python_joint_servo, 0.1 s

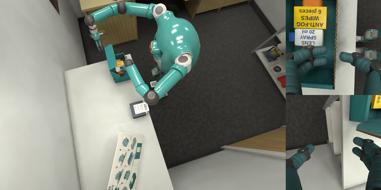R joints 80 55 -47 71 91 -96 -56, 575 -242 123, 0 23 -97, 3 97 23, 79, tips 0 -48 145, 12 48 147, -12 48 146. L joints 92 55 -77 118 89 -61 80, 403 21 83, 6 -38 -92, -100 3 -7, 21, tips 0 20 130, 12 -19 130, -12 -19 130. Torso joints 469. Base. Camera 430 604 1145, -7 -28 -96, -96 29 -1
right.servo_j([1.400, 0.957, -0.826, 1.238, 1.581, -1.676, -0.984])
right.gripper.move(0.079)
right.move_thumb(0.000, -0.048, 0.145)
right.move_index(0.012, 0.048, 0.147)
right.move_middle(-0.012, 0.048, 0.146)
left.servo_j([1.611, 0.963, -1.337, 2.056, 1.560, -1.065, 1.389])
left.gripper.move(0.021)
left.move_thumb(0.000, 0.020, 0.130)
left.move_index(0.012, -0.019, 0.130)
left.move_middle(-0.012, -0.019, 0.130)
torso.move(0.469)
base.move(0.000, 0.000, 0.000)

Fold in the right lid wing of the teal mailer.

right.gripper.move(0.078)
right.move_thumb(0.000, -0.048, 0.146)
right.move_index(0.012, 0.047, 0.146)
left.servo_j([1.575, 0.953, -1.356, 2.048, 1.516, -1.041, 1.384])
left.gripper.move(0.020)
left.move_index(0.012, -0.018, 0.130)
left.move_middle(-0.012, -0.018, 0.130)
